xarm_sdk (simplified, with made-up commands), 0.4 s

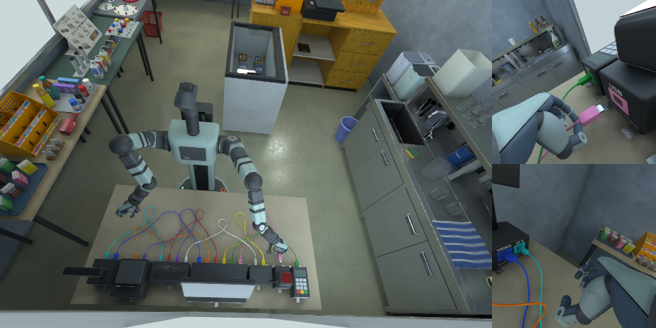R 459 -310 131, 42 1 -91, 0 -100 -1, 21, tips 14 16 90, 14 64 91, 5 36 63, -8 33 56. L 593 529 36, 37 4 -93, 9 -100 -1, 0, tips 15 -29 90, 16 -44 92, 6 -37 54, -8 -36 48. Base. Camera 870 181 1336, -55 10 -83, -1 99 12
right.set_servo_cartesian([458.5, -310.4, 131.2, -179.5, -24.6, -0.1])
right.set_gripper_position(226)
right.move_thumb(13.9, 15.9, 90.3)
right.move_index(13.9, 63.5, 91.4)
right.move_middle(5.1, 36.4, 62.6)
right.move_ring(-8.2, 33.5, 55.8)
left.set_servo_cartesian([593.2, 528.9, 35.7, -179.4, -21.6, 4.7])
left.set_gripper_position(0)
left.move_thumb(14.5, -29.2, 90.1)
left.move_index(16.3, -44.1, 91.7)
left.move_middle(5.8, -37.2, 53.9)
left.move_ring(-8.2, -35.6, 47.6)
base.move(0.0, 0.0, 0.0)

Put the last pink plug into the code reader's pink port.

right.set_servo_cartesian([458.7, -310.4, 131.1, -179.5, -24.6, -0.1])
right.set_gripper_position(225)
right.move_thumb(13.9, 15.7, 90.3)
right.move_index(13.9, 63.6, 91.4)
right.move_middle(5.1, 36.6, 63.0)
right.move_ring(-8.2, 33.4, 55.3)
left.set_servo_cartesian([595.6, 528.9, 35.3, -179.5, -21.6, 4.6])
left.set_gripper_position(1)
left.move_thumb(14.9, -33.7, 87.9)
left.move_index(16.9, -39.9, 89.2)
left.move_middle(5.7, -37.2, 53.8)
left.move_ring(-8.2, -35.6, 47.5)
base.move(0.0, 0.1, 0.0)
